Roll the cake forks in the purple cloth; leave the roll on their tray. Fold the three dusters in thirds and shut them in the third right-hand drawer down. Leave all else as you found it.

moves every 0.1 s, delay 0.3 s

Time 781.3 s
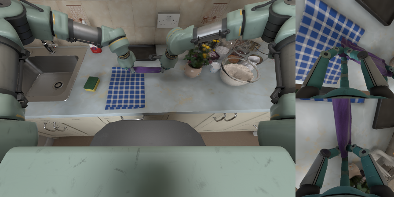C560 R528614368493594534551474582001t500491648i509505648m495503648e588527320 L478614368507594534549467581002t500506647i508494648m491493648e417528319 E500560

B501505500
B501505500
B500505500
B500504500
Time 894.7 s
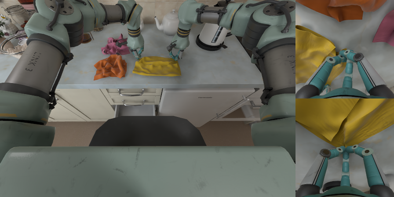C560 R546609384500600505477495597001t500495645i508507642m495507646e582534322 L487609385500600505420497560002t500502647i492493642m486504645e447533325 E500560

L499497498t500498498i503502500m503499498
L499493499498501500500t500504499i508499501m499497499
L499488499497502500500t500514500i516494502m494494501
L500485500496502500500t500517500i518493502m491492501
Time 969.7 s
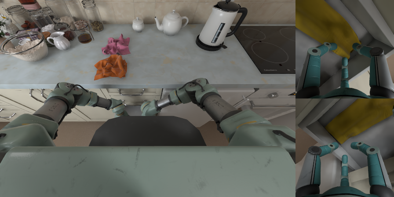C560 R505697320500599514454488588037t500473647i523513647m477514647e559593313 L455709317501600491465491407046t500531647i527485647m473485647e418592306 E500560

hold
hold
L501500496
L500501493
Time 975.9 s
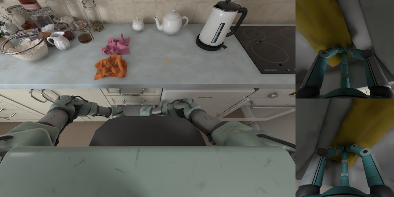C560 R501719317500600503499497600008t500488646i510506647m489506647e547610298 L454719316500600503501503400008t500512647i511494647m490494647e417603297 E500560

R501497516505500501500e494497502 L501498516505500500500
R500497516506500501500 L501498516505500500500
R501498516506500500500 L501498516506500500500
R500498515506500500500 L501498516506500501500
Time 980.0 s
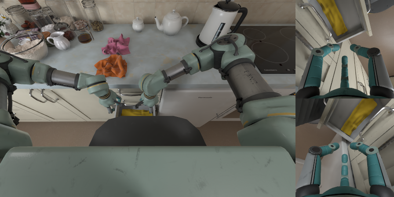C560 R506637321499600508484492598032t500475646i521512647m479512647e570548326 L451638321500600509505509401033t500524647i521488647m479488647e389547303 E500560

R509440502498491499500e514457492 L497440502498497500500
R508446507497489500500e515468492 L500445511497496500500
R507453514497487500500 L504450522497495500500
R507459519497486500500 L507454531497494500500
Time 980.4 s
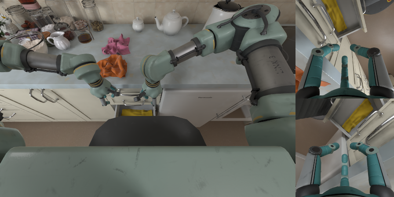C560 R509614321500600506473494596032t500475646i521512647m479512647e575530324 L450614321500600506509506401033t500524647i521488647m479488647e386534299 E500560

R507462521497486499500 L509456533497493500500
R507462521497486499500 L508456533497493500500
R505462520497486500500 L508458532497493500500
R505472518498488500500 L508469532
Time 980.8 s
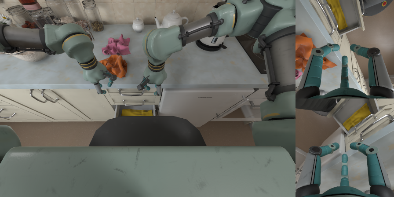C560 R511601326499600503460497591032t500475646i521512647m479512647e580522322 L451600329500600503515503401033t500524647i521488647m479488647e389524300 E500560

R503483517499490500500 L509482533499497501500
R503493516500492499500 L509492534500498501500
R501496516501493500500 L509495535501497501500
R501496515501493500500 L510496535501497500500
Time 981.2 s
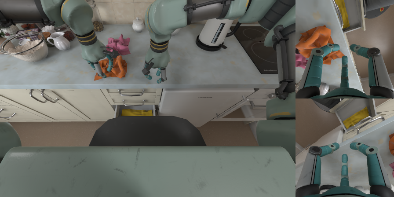C560 R513589333499600499446500584032t500475646i521512647m479512647e581518320 L453587340500600500522500402033t500524647i521488647m479488647e395518304 E500560

R501495514501493500500 L510495534
R502495514500493500500 L510495534501498500500
R502496513500494500500 L509495532501498500500
R502497510500495500500 L506497522
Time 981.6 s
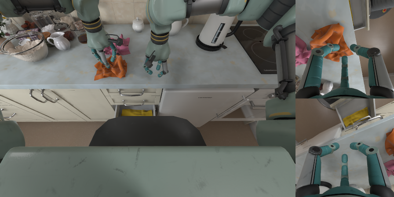C560 R513588339500600500437500578032t500475646i521512647m479512647e580519320 L457586354500600500525500403033t500524647i521488647m479488647e403518309 E500560

L503498510
R500498500
L500498498
hold
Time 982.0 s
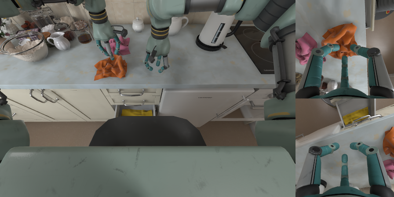C560 R513587343500600499433500574032t500475646i521512647m479512647e580521321 L459585363500600500527500404033t500524647i521488647m479488647e410518313 E500560

hold
hold
L503501502500492500500t500497499i496502499m503502499
L506502505500484500500t500494498i492504497m508505497
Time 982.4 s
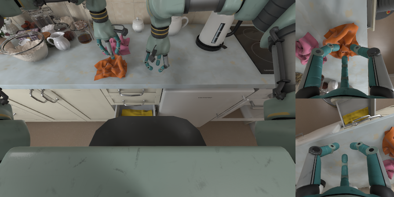C560 R513587343500600500432500574032t500475646i521512647m479512647e580520321 L459584363500600500527501404033t500524647i521488647m479488647e410518313 E500560

L508503507500477500500t500499500i499500500m501501500
L508503508500476500500i502499501
L508503508500476500500
L507503507500476500500
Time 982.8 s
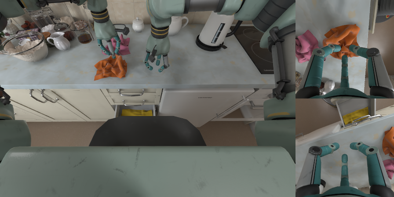C560 R513587343500600500432500574032t500475646i521512647m479512647e580520321 L460585365500600500541500409023t500521645i516490645m483491645e412519314 E500560

L508503507500476500500
L507503507500476500500
L507503508501476500500
L507503508501476500500
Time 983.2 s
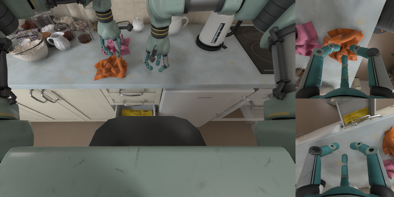C560 R513587343500600500432500574032t500475646i521512647m479512647e580520321 L463587368500600500565500424029t500523646i519489647m481489647e415520316 E500560

L508503508500476500500
L508503507500475500500
L508503507500475500500
L507503507500476500500
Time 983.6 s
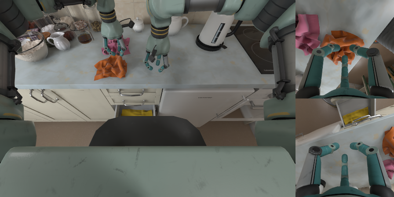C560 R513587343500600500432500574032t500475646i521512647m479512647e580520321 L465589372500600500586500449029t500523646i519489647m481489647e419522318 E500560

L507503507500476500500
L507503507500476500500
L507503507501476500500
L507503508501476500500
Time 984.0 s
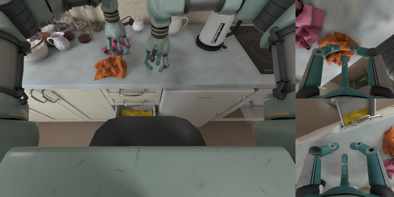C560 R513587343500600500432500574032t500475646i521512647m479512647e580520321 L468590375500600499597500477029t500523646i519489647m481489647e423524320 E500560

L507503508501476500500
L507504507500477500500
L505509506500479500500
L503514505500483500500
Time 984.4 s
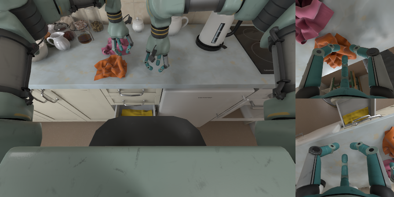C560 R513587343500600500432500574032t500475646i521512647m479512647e580520321 L470592378500600500600500502029t500523646i519489647m481489647e427526321 E500560

L500519505500485500500
L500520504500486500500
L500520504500486500500
L500520504501486500500
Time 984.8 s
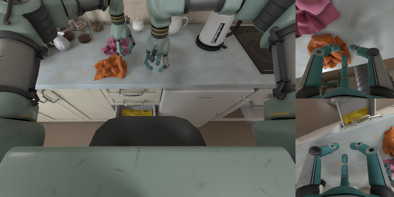C560 R513587343500600500432500574032t500475646i521512647m479512647e579520321 L471597380500600499596500527029t500523646i519489647m481489647e430530323 E500560

L499517502501490500500
L498515499
L498512498
L497512497
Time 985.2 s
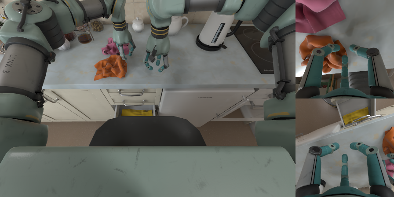C560 R513587343500600500432500574032t500475646i521512647m479512647e580520321 L471604382500600500591500541029t500523646i519489647m481489647e431535324 E500560

L498512497
L498511497
L499507498
hold
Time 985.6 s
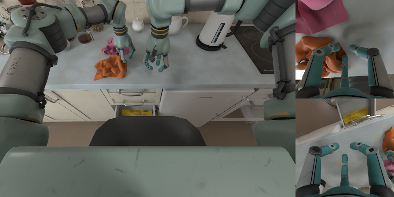C560 R513587343500600500432500574032t500475646i521512647m479512647e580520321 L470609382500600500591500542029t500523646i519489647m481489647e430538324 E500560

hold
hold
hold
hold
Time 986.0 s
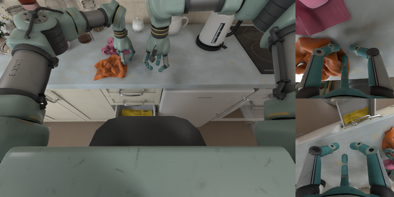C560 R513587343500600500432500574032t500475646i521512647m479512647e580520321 L470610382500600500591500541029t500523646i519489647m481489647e430539324 E500560

hold
L500498497
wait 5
L499500499500500499500
L498502499501500498500
L497504498501500497500
L498504498
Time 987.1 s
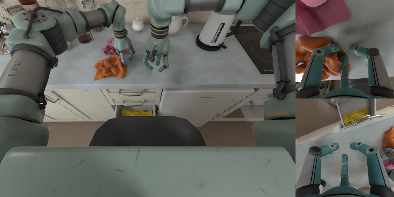C560 R513587343500600500432500574032t500475646i521512647m479512647e580520321 L470610381500600500591500541029t500523646i519489647m481489647e430539324 E500560

L499504498
Lm499498500
Li501498501m499498501
L500503498500500500500i502498501m499498501
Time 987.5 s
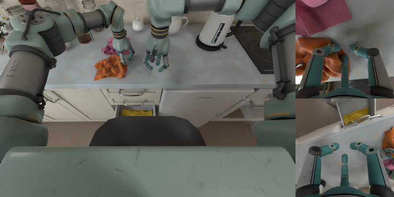C560 R513587343500600500432500574032t500475646i521512647m479512647e580520321 L469611382503600501591497541028t500523646i519490646m481490646e428540323 E500560

Li502498501m499498501
Li502498501m499498501
Li502497501
R500499499
Lm498497501
Lm498497502
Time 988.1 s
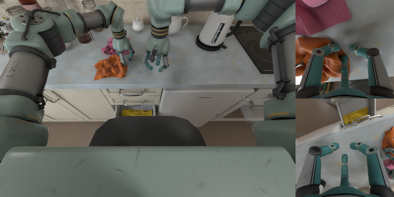C560 R513587344500600500432500574032t500475646i521512647m479512647e579521321 L469611382503600501591497542029t500523646i519489646m481489646e427540323 E500560

Lt500496500i497501501m503501501
L499502498
Lt500495500i497502500m503502500
Lt500495500i496502500m504502500
Lt500496500i496502500
Lt500495500m503502501
Lt500495500i497501501m503501501
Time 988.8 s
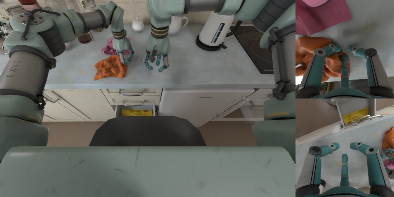C560 R513587344500600500432500574032t500475646i521512647m479512647e580521321 L469611382503600501591497542017t500516646i515492646m485492646e427540323 E500560

Lt500495500i497501501m503501501
Lt500495500i497502501m503502501
Lt500495500i497502500m503502500
Lt500495500i496502500m503502500
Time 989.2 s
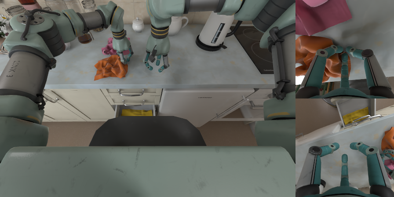C560 R513587343500600500432500574032t500475646i521512647m479512647e580521321 L469611382503600501591497542008t500511646i511494646m489494646e427540323 E500560

Lt500495500m503502500
Lt500494500i500499501m503502501
Lt500497499m504502500
Lt500497498i498501499m501501499
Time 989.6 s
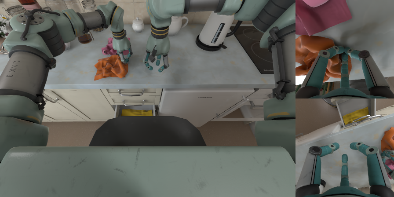C560 R513587344500600500432500574032t500475646i521512647m479512647e580521321 L469611382503600501591497542001t500507647i509495647m492496646e427540323 E500560

Lt500484490i482511488m517510488
Lt500472481i468518474m530518474
L500502498t500465472i461523460m538522460
Lm537522461
